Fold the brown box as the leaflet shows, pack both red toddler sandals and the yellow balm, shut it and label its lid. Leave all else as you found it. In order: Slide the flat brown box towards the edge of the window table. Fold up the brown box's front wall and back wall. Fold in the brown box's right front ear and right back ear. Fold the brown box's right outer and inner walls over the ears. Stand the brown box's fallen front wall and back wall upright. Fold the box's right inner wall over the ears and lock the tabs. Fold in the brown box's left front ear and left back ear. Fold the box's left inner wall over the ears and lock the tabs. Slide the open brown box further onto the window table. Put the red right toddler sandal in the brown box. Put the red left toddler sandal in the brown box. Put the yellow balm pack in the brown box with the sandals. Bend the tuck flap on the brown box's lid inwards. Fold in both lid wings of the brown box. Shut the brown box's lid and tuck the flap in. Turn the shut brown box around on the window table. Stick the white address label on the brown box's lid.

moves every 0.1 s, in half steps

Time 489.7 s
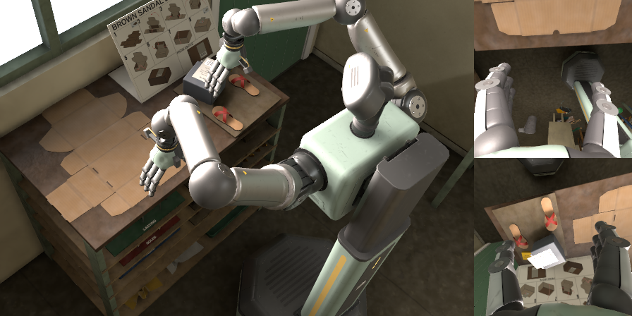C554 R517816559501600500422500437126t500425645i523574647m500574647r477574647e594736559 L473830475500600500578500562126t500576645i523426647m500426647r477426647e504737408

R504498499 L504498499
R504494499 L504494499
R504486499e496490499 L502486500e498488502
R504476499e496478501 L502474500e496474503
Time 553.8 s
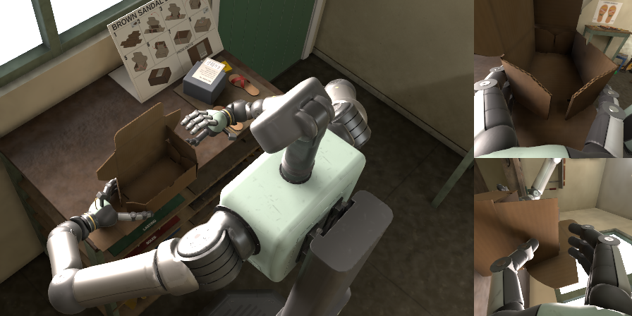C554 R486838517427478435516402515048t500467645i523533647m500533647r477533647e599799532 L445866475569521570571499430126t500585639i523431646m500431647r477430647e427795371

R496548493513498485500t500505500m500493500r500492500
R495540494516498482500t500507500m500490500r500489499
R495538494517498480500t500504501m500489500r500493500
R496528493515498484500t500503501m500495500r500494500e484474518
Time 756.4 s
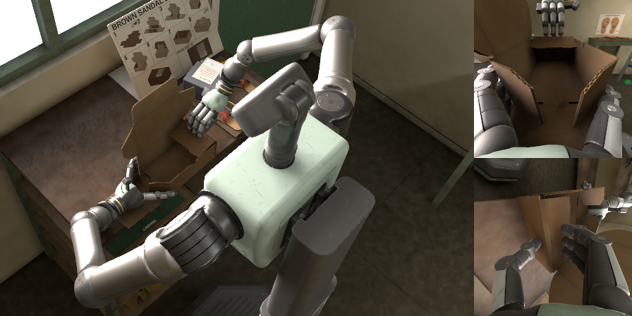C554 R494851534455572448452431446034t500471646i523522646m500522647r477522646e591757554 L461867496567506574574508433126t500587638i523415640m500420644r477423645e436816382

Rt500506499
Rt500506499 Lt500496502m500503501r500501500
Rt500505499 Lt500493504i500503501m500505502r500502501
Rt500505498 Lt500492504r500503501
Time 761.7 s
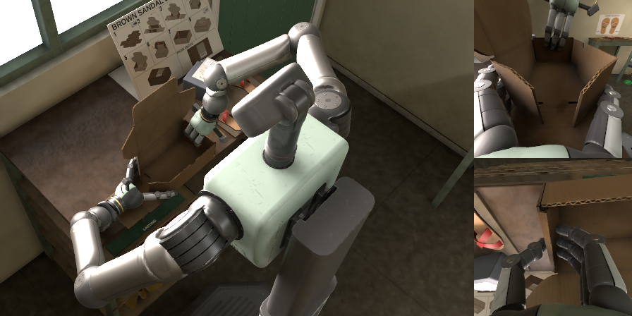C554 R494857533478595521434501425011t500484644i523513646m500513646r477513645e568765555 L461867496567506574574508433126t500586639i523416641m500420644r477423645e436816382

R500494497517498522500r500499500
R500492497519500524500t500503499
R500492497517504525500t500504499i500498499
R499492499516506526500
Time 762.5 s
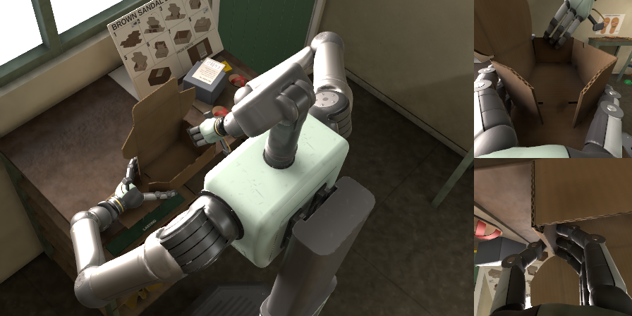C554 R493854533451576543430495428011t500484644i523513646m500512646r477512645e586771553 L461867496567506574574508433126t500587638i523416641m500420644r477423645e436816382

R496496496508502515500t500506498
R495494494506502513500i500497499
R492494494506500513500t500507498i500496499
R494494497508500512500
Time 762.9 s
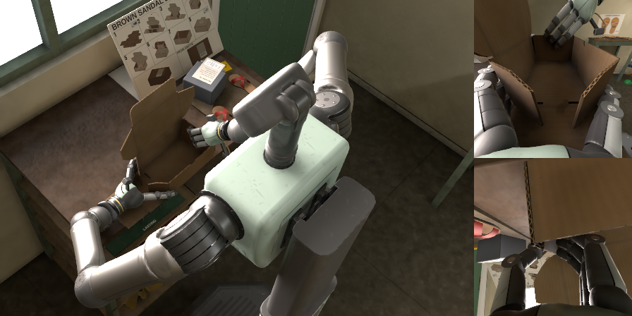C554 R493853532446570547430493429011t500484645i523513646m500512646r477512645e588770553 L461867496566506574574508433126t500587638i523415641m500420644r477423645e436816382

R494492500508502512500t500508497e454502506
R494494500508502512500e446514503
R499496501507502510500
R499496501t500507497
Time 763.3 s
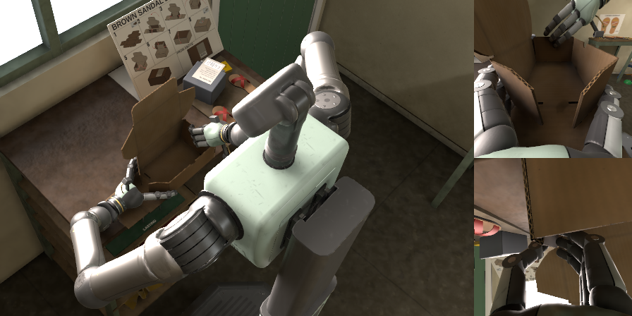C554 R494852533442563551428491431009t500486644i523512646m500512646r477512645e579772554 L461867496567506574574508433126t500587638i523415641m500420644r477423645e436816382

Rt500507497
Ri500497498
Rt500499500i500501500m500498500r500500501
R496500498t500498501m500497500r500498501
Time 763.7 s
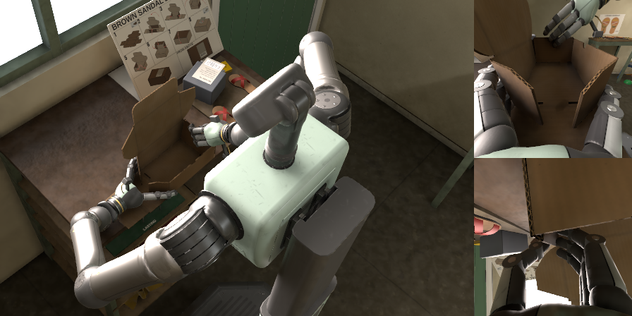C554 R494852533442563552428491431008t500487644i523513646m500512646r477512645e578772554 L461867496567506574574508433126t500587638i523416641m500420644r477423645e436816382

Rt500497501i500502501m500497501e504504499
Rm500496501r500496501
Rm500496500r500496500
Rm500500499r500495500
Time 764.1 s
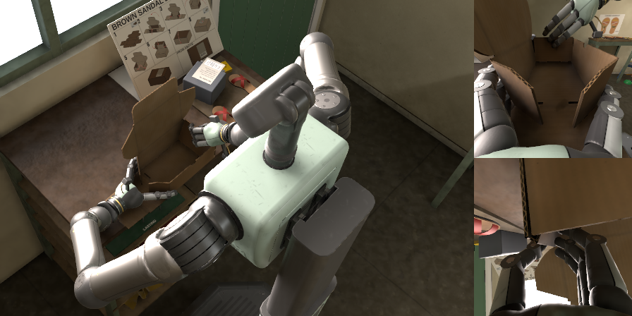C554 R493852533441563552429490431010t500482645i523516647m500509647r477508647e578773553 L461867496567506574574508433126t500587638i523415641m500420644r477423645e436816382

Rm500498499r500499500
Rt500505498i500497499m500497499r500499499
Rt500508498i500496499m500495499r500498499
Rt500510496i500495498r500497498
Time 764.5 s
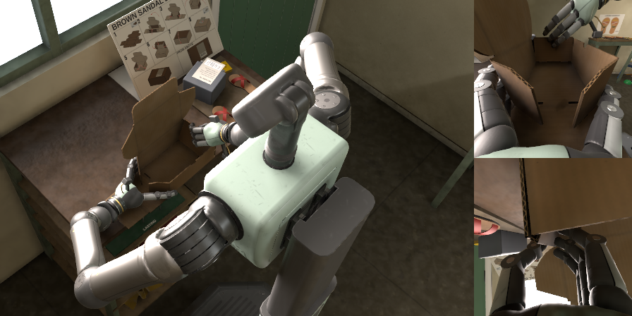C554 R493852533441562552429490431008t500484645i523515647m500509647r477506646e578773553 L461867496567506574574508433126t500587638i523415641m500420644r477423645e436816382

Rt500509497m500495498r500498499
Ri500496499m500493498r500498499e509508498
R501500499501500499500
Rm500493497e514512495
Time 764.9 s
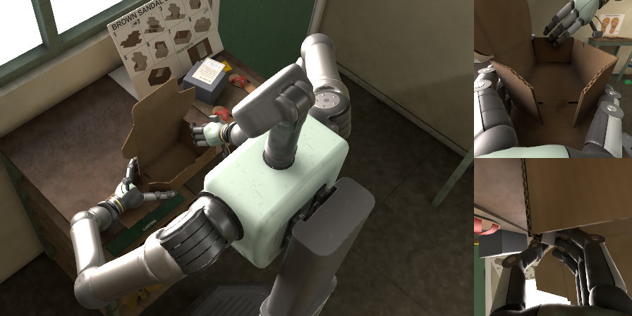C554 R493852533442563552429491430006t500486644i523513646m500509647r477504645e579774553 L461867496567506574574508433126t500587638i523415641m500420644r477423645e436816382

R500500500
hold
hold
hold
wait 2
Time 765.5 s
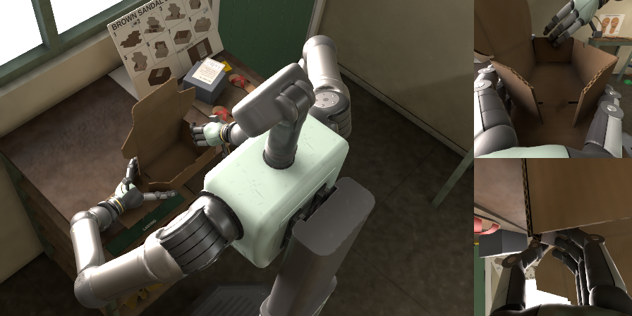C554 R493852534442562552429491430006t500485644i523512646m500509647r477504645e581775553 L461867496567506574574508433126t500587638i523415641m500420644r477423645e436816382

R500502497501498499500t500509497i500497499m500491497r500498500e506508497
R500504497503496497500t500516493i500493498m500488495r500495498e510510496
R500504497504494496500t500520490i500491496m500485493r500493496e507510496
R501504499504494496500i500492497m500484493r500494497
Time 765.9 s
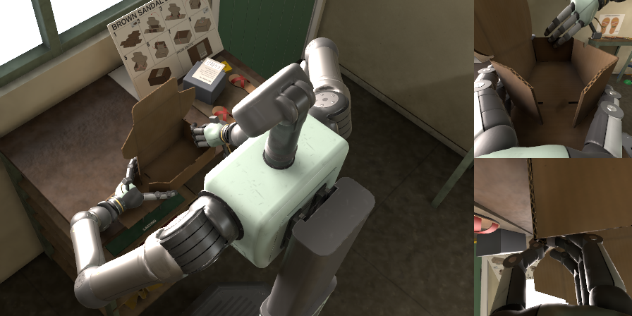C554 R494853534441563551431494428004t500488643i523509645m500509647r477499642e583776552 L461867496567506574574508433126t500587638i523415641m500420644r477423645e436816382

R499504499504496496500t500519491m500483492r500496498e504510496
R497502497504496496500t500518491m500482492e503514494
R499502496
hold
